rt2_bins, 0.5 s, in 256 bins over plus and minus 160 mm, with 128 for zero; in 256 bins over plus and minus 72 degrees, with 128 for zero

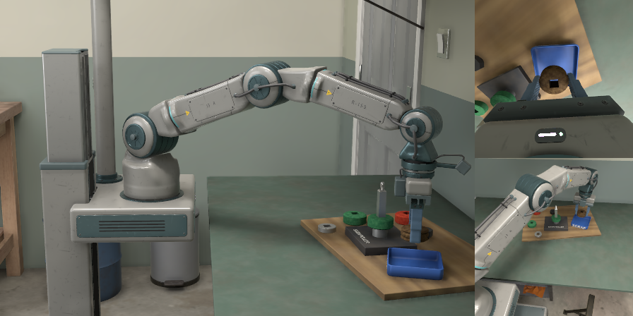R 630 -409 95, 0 0 -100, -24 -97 0, 54. Base. Camera 194 -1747 549, 5 98 -22, 100 -5 0

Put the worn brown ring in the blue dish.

0 128 124 113 128 129 126 140 128 128 128
